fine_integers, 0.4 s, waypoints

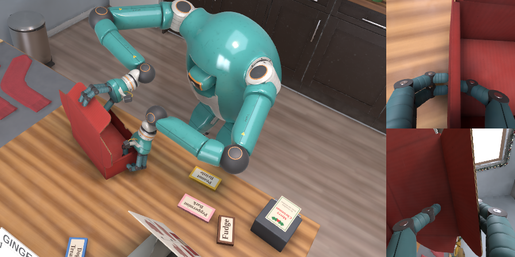R 617 -37 229, 98 2 -20, 20 -14 97, 40, tips 0 -28 145, 12 28 146, -12 31 147. L 549 101 14, 44 -5 -90, -3 -100 4, 5, tips 0 12 127, 12 -10 129, -12 -10 129. Base. Camera 1001 817 1128, -50 -48 -72, -77 63 12
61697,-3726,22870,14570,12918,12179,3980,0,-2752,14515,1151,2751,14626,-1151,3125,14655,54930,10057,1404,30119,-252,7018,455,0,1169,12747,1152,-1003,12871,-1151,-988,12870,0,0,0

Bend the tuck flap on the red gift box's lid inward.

58926,-3723,23728,14589,12902,12168,2391,0,-1798,14280,1152,2131,14477,-1151,2446,14491,54845,10057,507,30155,-304,6870,0,0,-36,12001,1152,104,12395,-1151,40,12405,-3,1,0
